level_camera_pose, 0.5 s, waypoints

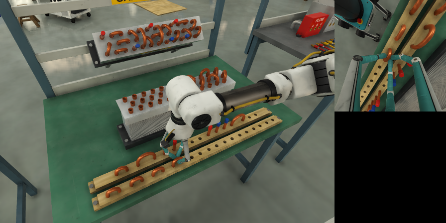R 47 597 372, 0 100 0, -45 0 89, 11, tips 0 -20 199, 7 4 199, -7 4 200. Base. Camera 620, 2 70 71, 100 -2 0
R512649343500600500455500589011t500500500i500500500m500500500 B500500500

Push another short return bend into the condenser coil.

R513649342500600500454500589000t500503499i497498499m503498499
